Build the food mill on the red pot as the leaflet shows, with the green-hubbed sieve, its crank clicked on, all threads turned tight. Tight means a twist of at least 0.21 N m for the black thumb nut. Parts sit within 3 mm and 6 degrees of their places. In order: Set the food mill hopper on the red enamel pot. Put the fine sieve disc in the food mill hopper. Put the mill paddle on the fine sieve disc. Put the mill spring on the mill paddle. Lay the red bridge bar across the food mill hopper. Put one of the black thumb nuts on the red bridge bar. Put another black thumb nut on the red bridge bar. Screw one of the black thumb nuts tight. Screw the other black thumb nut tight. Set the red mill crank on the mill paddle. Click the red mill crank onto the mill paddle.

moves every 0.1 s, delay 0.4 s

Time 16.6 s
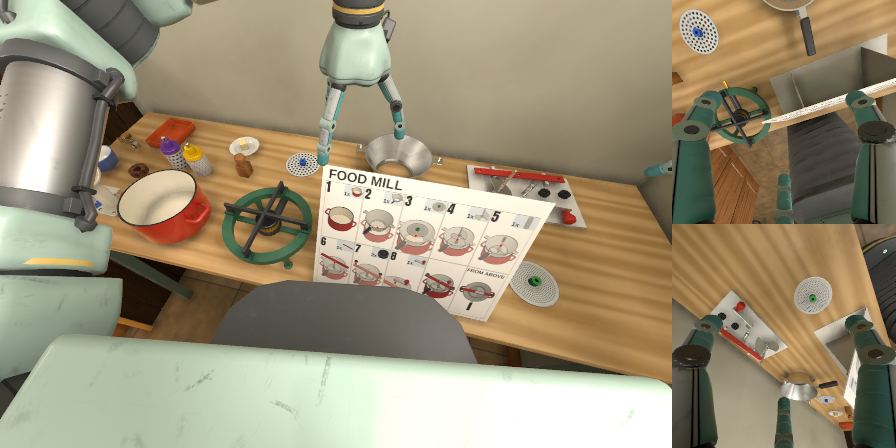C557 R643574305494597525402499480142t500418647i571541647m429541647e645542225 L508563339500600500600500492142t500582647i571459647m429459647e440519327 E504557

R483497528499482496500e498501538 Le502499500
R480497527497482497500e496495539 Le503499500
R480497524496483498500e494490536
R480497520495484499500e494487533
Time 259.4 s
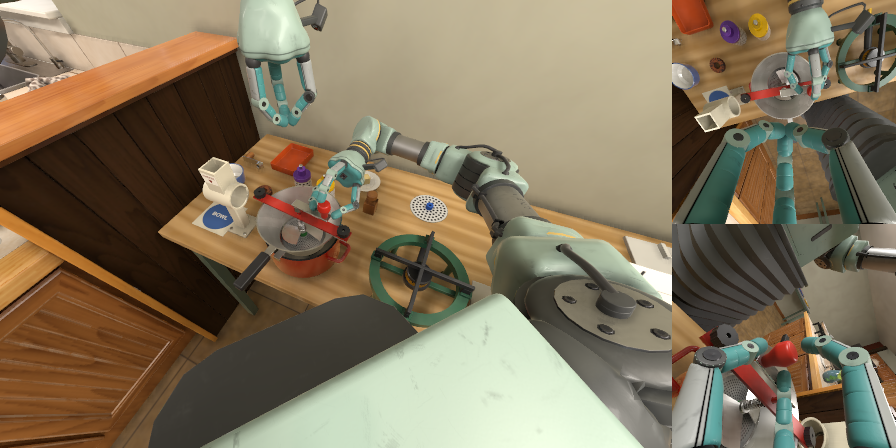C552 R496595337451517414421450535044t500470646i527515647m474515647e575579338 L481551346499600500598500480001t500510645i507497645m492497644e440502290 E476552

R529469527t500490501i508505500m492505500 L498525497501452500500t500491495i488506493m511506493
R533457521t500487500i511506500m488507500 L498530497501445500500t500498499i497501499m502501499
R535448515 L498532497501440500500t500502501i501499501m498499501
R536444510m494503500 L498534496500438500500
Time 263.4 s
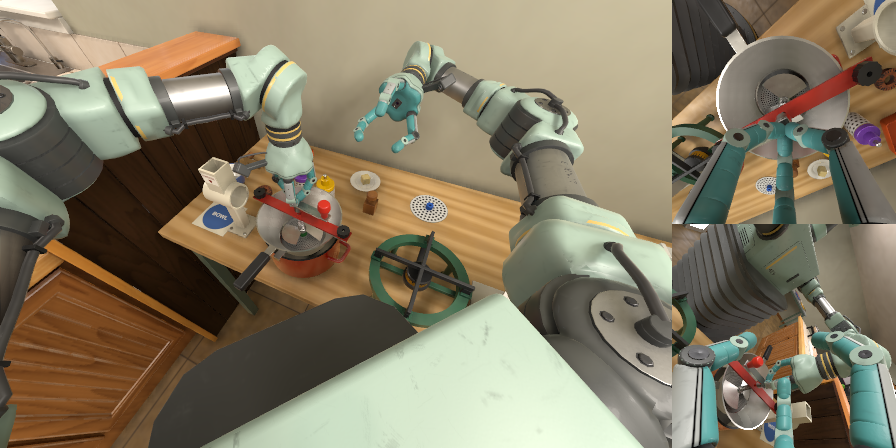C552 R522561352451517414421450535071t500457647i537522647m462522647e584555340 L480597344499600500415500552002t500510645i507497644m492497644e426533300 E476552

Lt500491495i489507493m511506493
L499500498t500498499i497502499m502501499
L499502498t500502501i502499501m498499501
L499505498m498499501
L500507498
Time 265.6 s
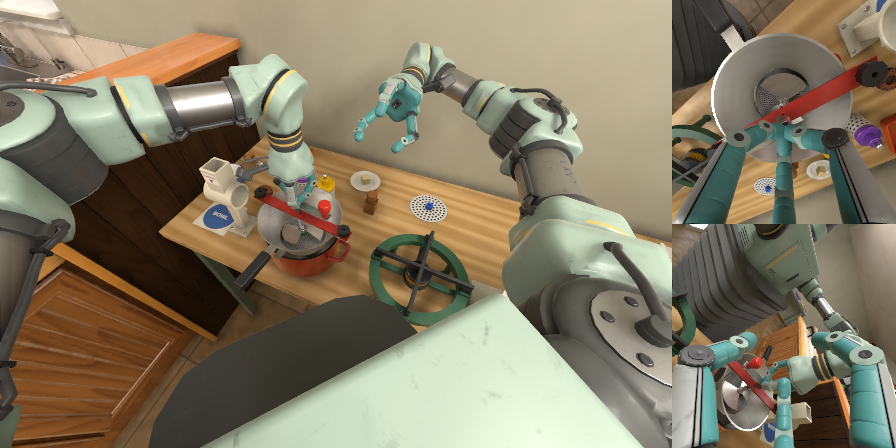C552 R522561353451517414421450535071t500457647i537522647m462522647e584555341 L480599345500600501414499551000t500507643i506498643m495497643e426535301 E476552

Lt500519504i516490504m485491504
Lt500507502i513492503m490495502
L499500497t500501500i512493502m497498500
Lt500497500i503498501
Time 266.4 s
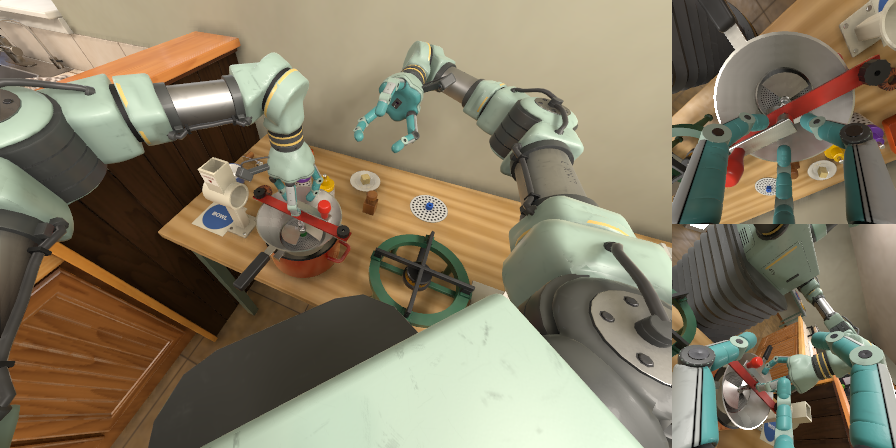C552 R522561352451517414421450535071t500457647i537522647m462522647e584555340 L480599344500600500414500551043t500529647i527484647m476486647e425534300 E476552

L499507499500501500500
L499511499
L499512499
L499509499
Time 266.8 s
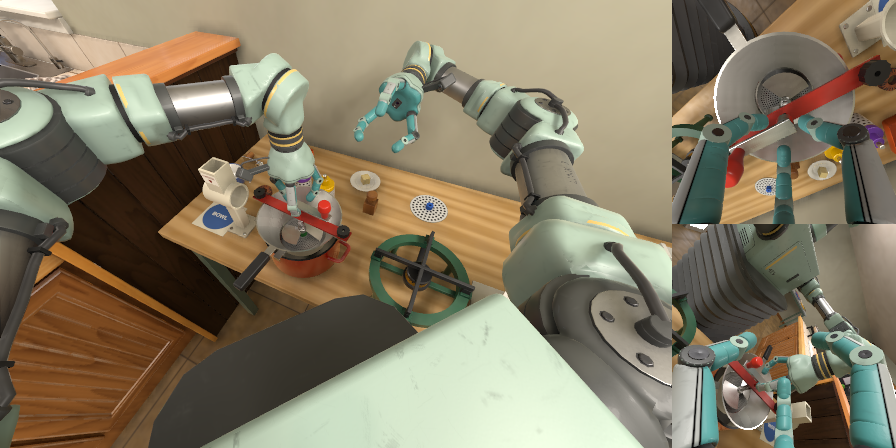C552 R522561352451517414421450535071t500457647i537522647m462522647e584555340 L480599344500600500414500551039t500527647i524486647m476486647e425534300 E476552

hold
hold
Lt500495500i496503500m503502500
Lt500494500i495503500m504503500
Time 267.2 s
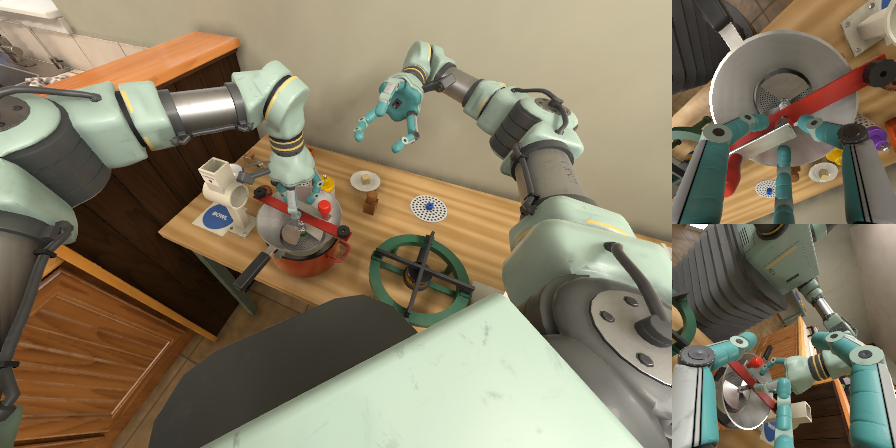C552 R522561352451517414421450535071t500457647i537522647m462522647e584555340 L480602344500600500415500552039t500527647i524486647m476486647e425537300 E476552

Lt500494500i495503500
Lt500494500i495503500m504503500
Lt500494500i495503500m504502500
Lt500494500i495503500m504502500
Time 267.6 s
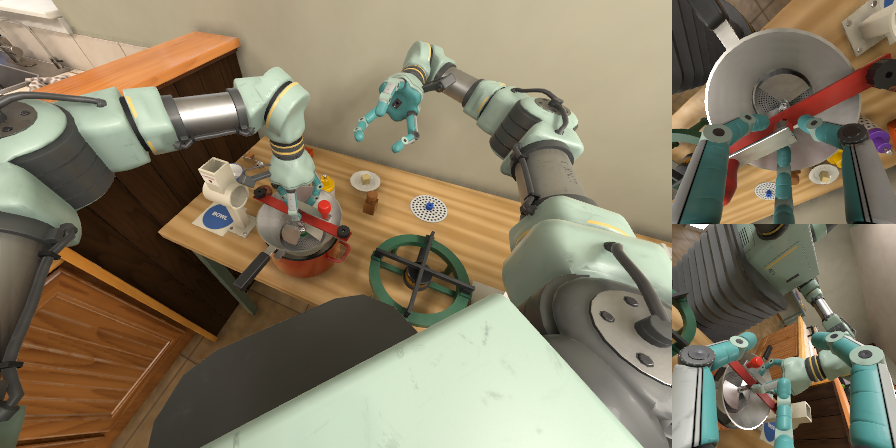C552 R522561352451517414421450535071t500457647i537522647m462522647e584555340 L480603344500600500415500552035t500525647i523487647m477487647e425537300 E476552

Lt500500499i494503499m504502500
Li499501499m504502500
Lm504502500
Lt500495499i495503498m503502499
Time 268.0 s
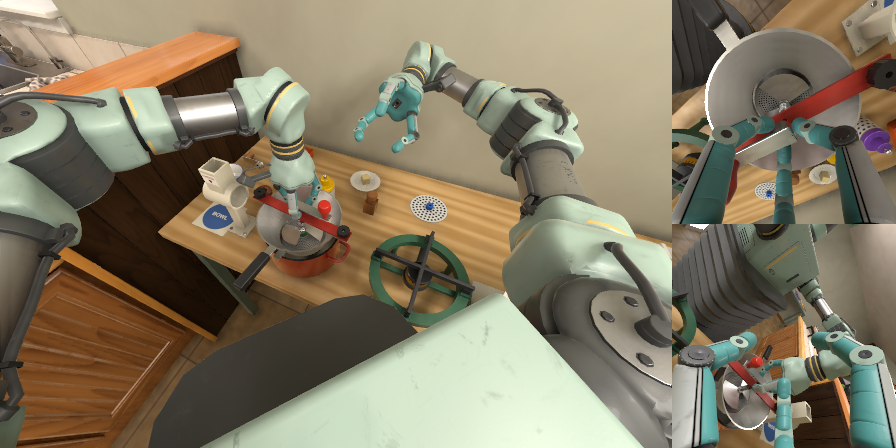C552 R522561352451517414421450535071t500457647i537522647m462522647e584555340 L480603344500600500415500552023t500518647i517490647m482490647e425537300 E476552

Lt500490497i488506495m508504496
Lt500488496i485508493m510506494
Lt500489495m510506494
Li487508493
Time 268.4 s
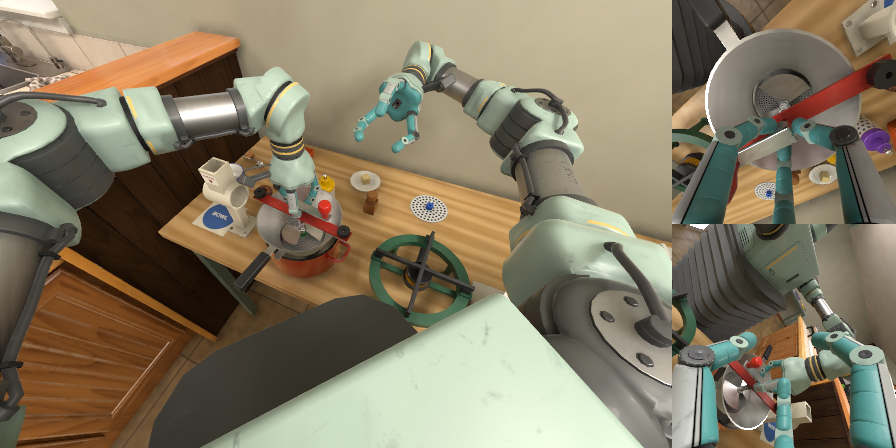C552 R522561352451517414421450535071t500457647i537522647m462522647e584555340 L480603344500600500415500552020t500519647i516491647m485492647e425537300 E476552

Lm511505494
hold
hold
L500497498
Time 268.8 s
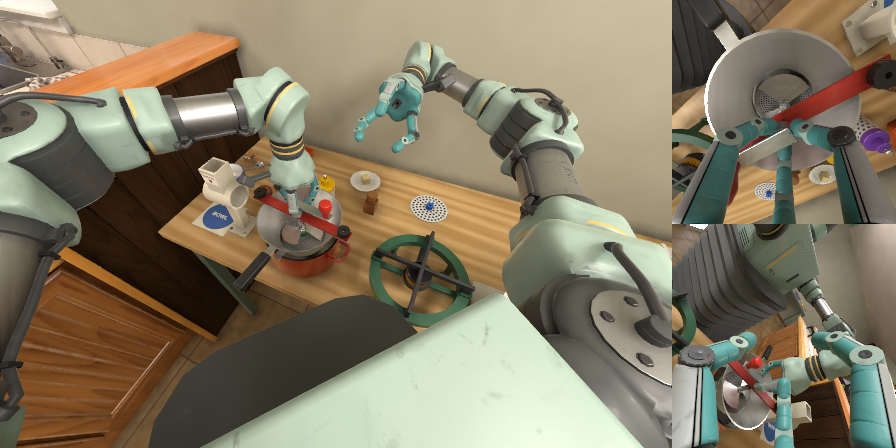C552 R522561352451517414421450535071t500457647i537522647m462522647e584555340 L480603344500600500415500552018t500517647i515491647m485492646e425537300 E476552

L500496498
L500495498
Li487509493m512506494
Lt500489495i485510492m513506493
Lt500487494i483511490m515507491
Lm516508491
hold
Li482511489
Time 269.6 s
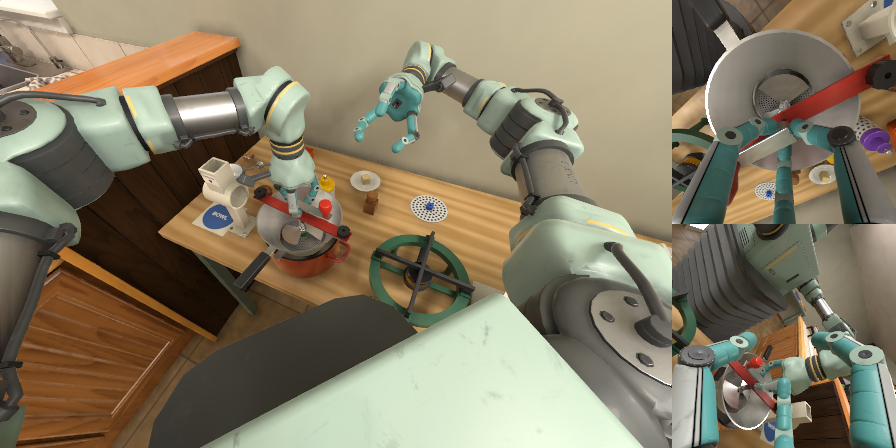C552 R522561352451516414421450535071t500457647i537522647m462522647e584555339 L480603344500600500415500552018t500517647i515491647m485492646e425537300 E476552

hold
hold
L499498498
L500499498t500489495i485510491m513506493
L500500498t500491496i487509493m511505494
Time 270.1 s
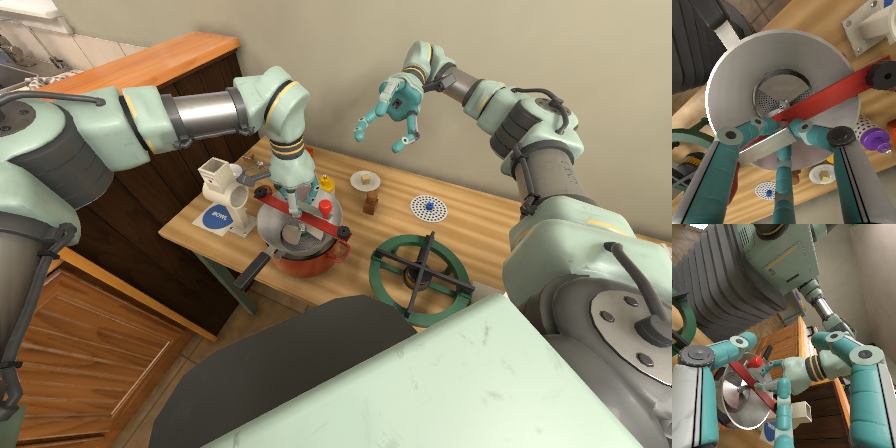C552 R522561352451517414421450535071t500457647i537522647m462522647e584555339 L480603344500600500415500552017t500516647i515491647m486492646e425537300 E476552

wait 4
Lt500495498i493504497m506503497
Lt500499500i499500500m500500501
Lt500501500i501499500m499499500
Lt500503500i502499500m498499500
L499499498t500504499i503498499m497498499
Lt500508499i507496499m493496499
Lt500507500i507496500m494496500
Lt500505500i505497500
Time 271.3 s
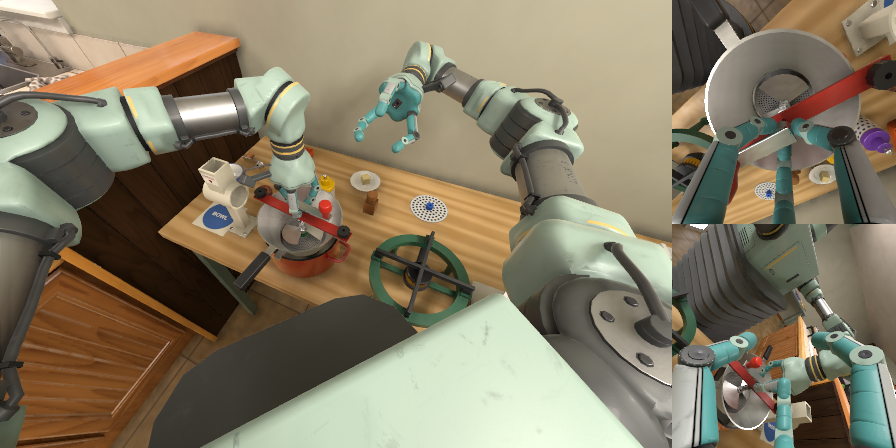C552 R522561352451517414421450535071t500457647i537522647m462522647e584555340 L480603344500600500415500552021t500518647i516490648m484491647e425537300 E476552

Lm498498501
hold
L500493498t500505500i504498500m495497500
L500482498
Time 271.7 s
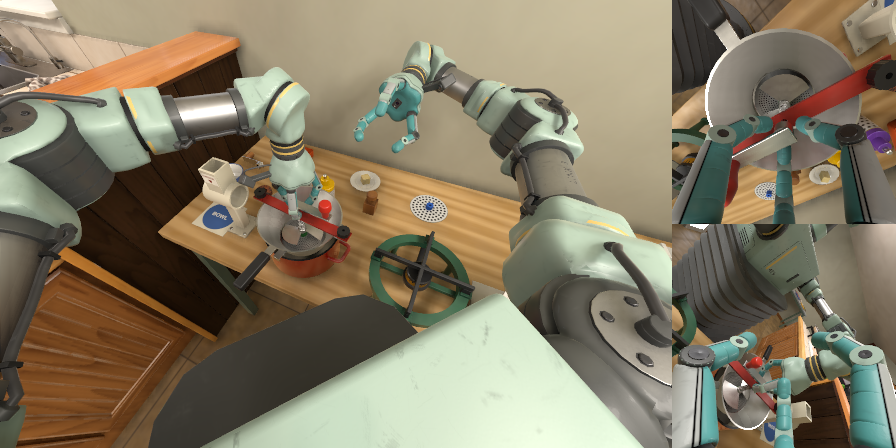C552 R522561352451517414421450535071t500457647i537522647m462522647e584555340 L480603344500600500415500552035t500526647i522487647m478488646e425537300 E476552

L500466498
L499451499t500501500
L491443500t500507500i507496500m493496500
L477443503t500512500i511494500m489494500
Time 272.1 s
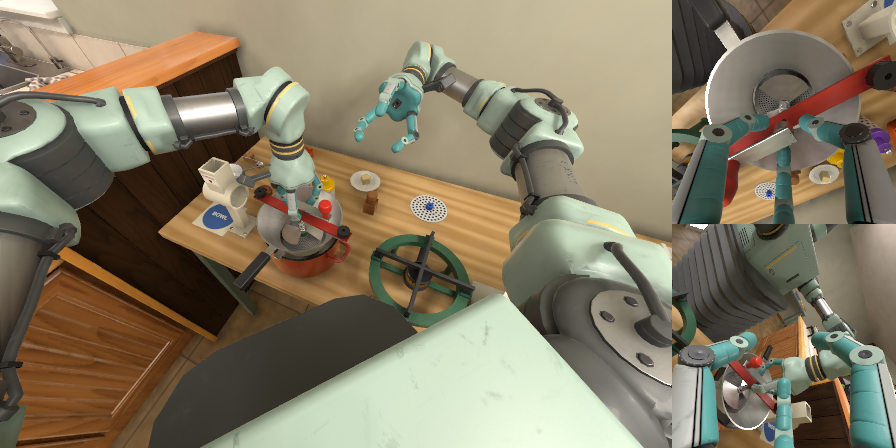C552 R522561352451517414421450535071t500457647i537522647m462522647e584555340 L480602344500600500415500552044t500531647i526485647m474485646e425536300 E476552

L460452506
L445464509
L436475510m498499500
L434481510
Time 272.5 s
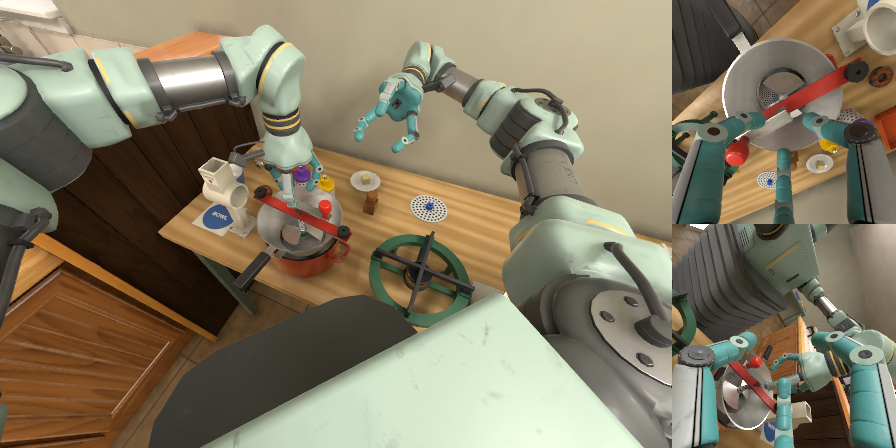C552 R522561352451516414421450535071t500457647i537522647m462522647e584555340 L478587345500600500415500552058t500538647i532482647m468481647e425526298 E476552

L440484509
L451487507500499500500
L466491504
L480494502
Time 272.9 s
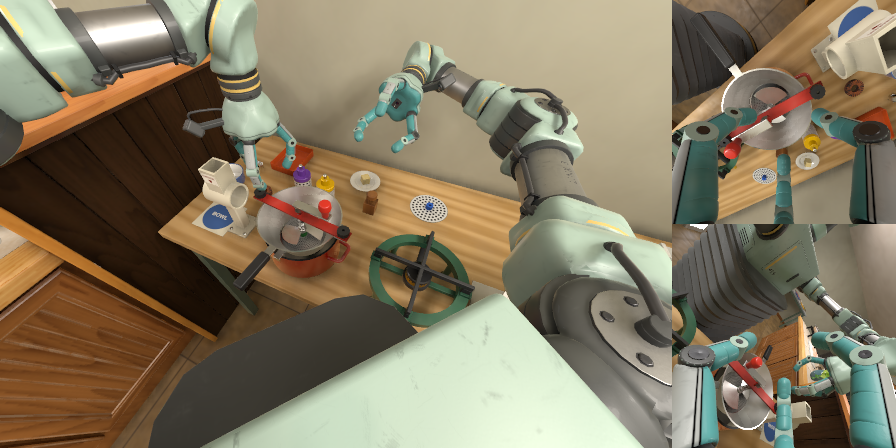C552 R522561352451517414421450535071t500457647i537522647m462522647e584555340 L461578349500600500415500552071t500544647i538478647m463478646e417520293 E476552

hold
hold
L499499498
hold
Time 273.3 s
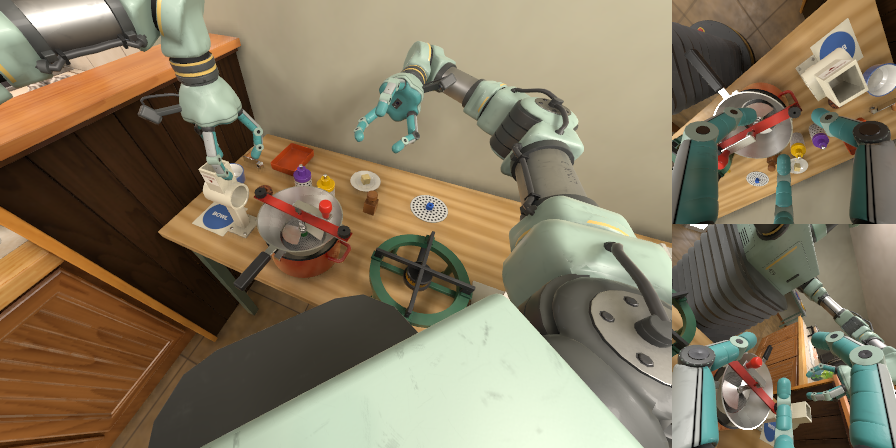C552 R523561352451517414421450535071t500457647i537522647m462522647e584555340 L448575351500600500414500552071t500544647i538478647m463478646e412519290 E476552

hold
hold
hold
hold
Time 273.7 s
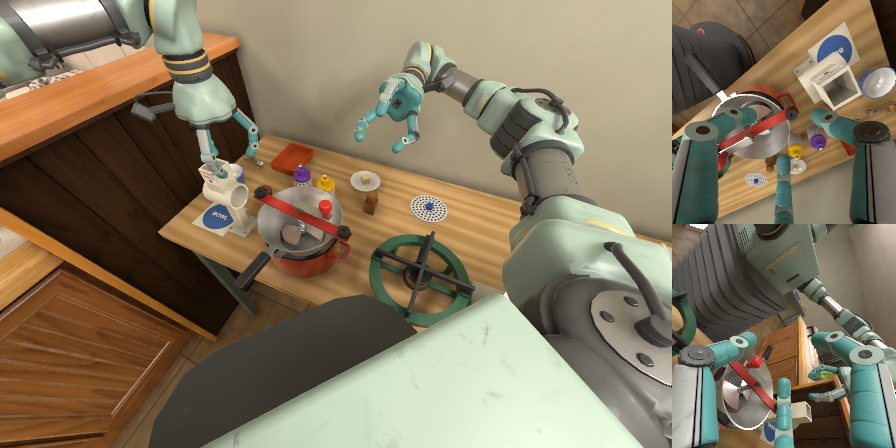C552 R523561352451517414421450535071t500457647i537522647m462522647e584555340 L448574351500600500414500551071t500544647i538478647m463478646e412518290 E476552

hold
hold
hold
hold
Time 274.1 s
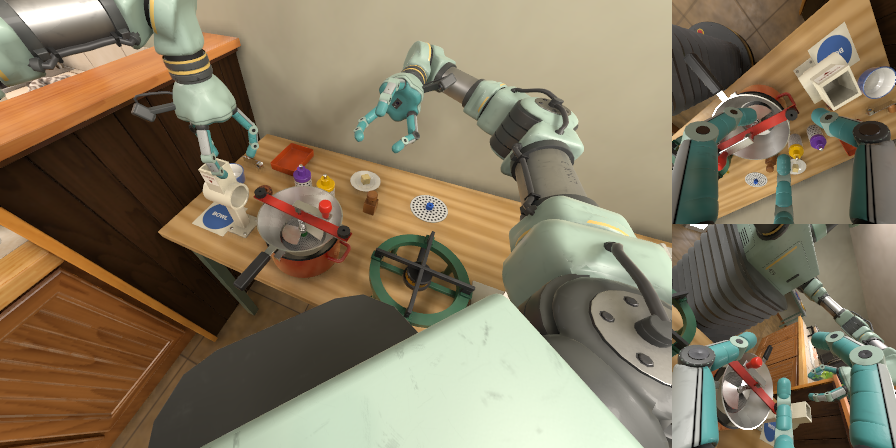C552 R522561352451517414421450535071t500457647i537522647m462522647e584555340 L448574351500600500414500551071t500544647i538478647m463478646e412518290 E476552

hold
hold
hold
hold
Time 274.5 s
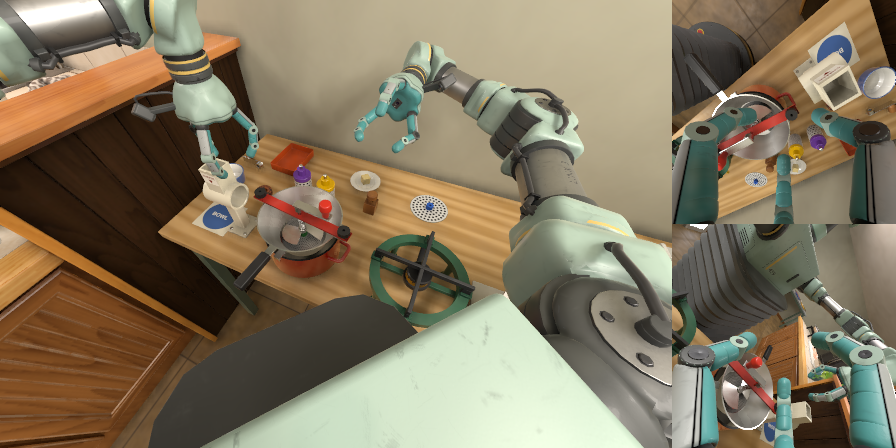C552 R522561352451517414421450535071t500457647i537522647m462522647e584555340 L448574351500600500414500551071t500544647i538478647m463478646e412518290 E476552

done
